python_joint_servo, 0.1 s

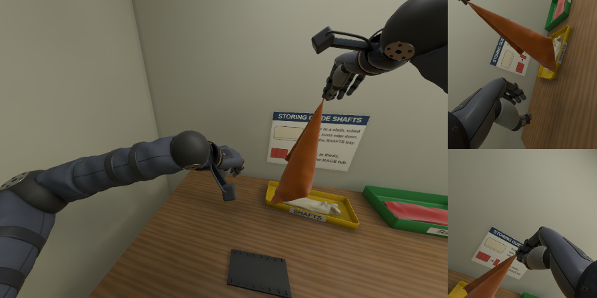R joints 125 51 -77 103 55 -92 61, 567 -282 1361, 57 -12 -82, 77 -28 57, 0, tips 14 44 124, 22 52 126, 4 49 125, -12 47 122, -28 49 109. L joints 97 28 -74 113 58 -74 28, 533 -13 1122, 45 9 -89, -56 80 -21, 30, tips 15 -25 124, 21 -71 125, 4 -71 125, -12 -72 122, -27 -74 109. Torso joints 655. Base. Head 0 25. Camera 142 0 1400, 91 0 -42, 0 -100 0
right.servo_j([2.185, 0.897, -1.340, 1.802, 0.965, -1.604, 1.069])
right.gripper.move(0.000)
right.move_thumb(0.014, 0.044, 0.124)
right.move_index(0.022, 0.052, 0.126)
right.move_middle(0.004, 0.049, 0.125)
right.move_ring(-0.012, 0.047, 0.122)
right.move_little(-0.028, 0.049, 0.109)
left.servo_j([1.690, 0.480, -1.297, 1.979, 1.008, -1.299, 0.485])
left.gripper.move(0.030)
left.move_thumb(0.015, -0.025, 0.124)
left.move_index(0.021, -0.071, 0.125)
left.move_middle(0.004, -0.071, 0.125)
left.move_ring(-0.012, -0.072, 0.122)
left.move_little(-0.027, -0.074, 0.109)
torso.move(0.655)
base.move(0.000, 0.000, 0.000)
head.move(0.000, 0.436)

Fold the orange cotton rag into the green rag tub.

right.servo_j([2.187, 0.896, -1.340, 1.803, 0.965, -1.605, 1.070])
right.move_thumb(0.017, 0.058, 0.118)
right.move_index(0.020, 0.041, 0.122)
right.move_middle(0.004, 0.045, 0.123)
right.move_little(-0.027, 0.049, 0.109)
left.servo_j([1.692, 0.480, -1.296, 1.977, 1.013, -1.301, 0.484])
left.gripper.move(0.033)
left.move_thumb(0.015, -0.023, 0.125)
left.move_index(0.021, -0.072, 0.125)
left.move_ring(-0.012, -0.073, 0.122)
head.move(0.000, 0.438)
